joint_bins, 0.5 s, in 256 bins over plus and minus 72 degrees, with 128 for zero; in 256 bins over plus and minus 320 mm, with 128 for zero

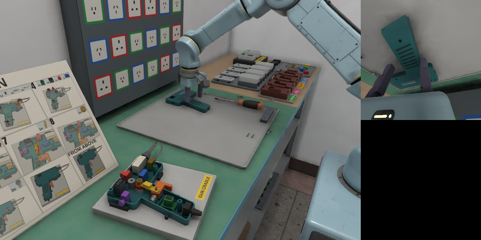R joints 21 49 20 81 -36 62 -1, 654 -92 41, 0 0 -100, 19 98 0, 58. Torso joints 410. Base. Camera 200 674 414, 48 -75 -46, -84 -55 1

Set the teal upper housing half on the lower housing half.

128 131 127 128 128 124 129 207 128 128 128 128
